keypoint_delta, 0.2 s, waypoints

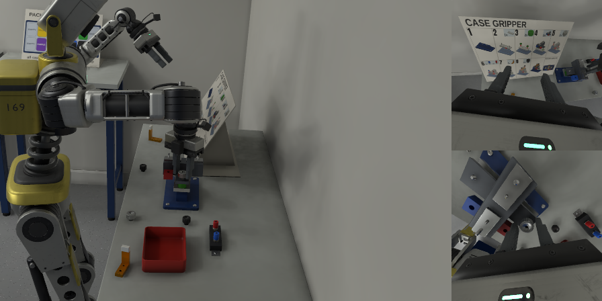R -71 712 1362, 0 100 0, 85 0 -52, 35. L -176 492 1790, 73 67 -16, -21 0 -98, 62. Base. Camera 821, 4 42 91, 100 -8 0

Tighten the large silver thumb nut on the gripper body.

R500499499499500501500501502 L500500500500500500500500500 B500500500
